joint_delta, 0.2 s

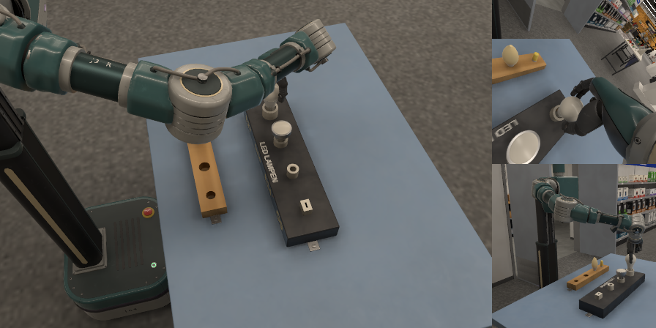R joints 75 27 -90 64 119 -73 -89, 564 -37 136, 1 0 -100, -46 89 0, 59, tips 15 10 124, 24 84 126, 7 84 125, -10 40 66, -21 39 59. Torso joints 781. Base. Camera 347 -770 874, 12 58 -81, 97 -23 -2

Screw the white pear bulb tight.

R512392488349484309240499t500500500i500500500r500500500l500500500 B500500500
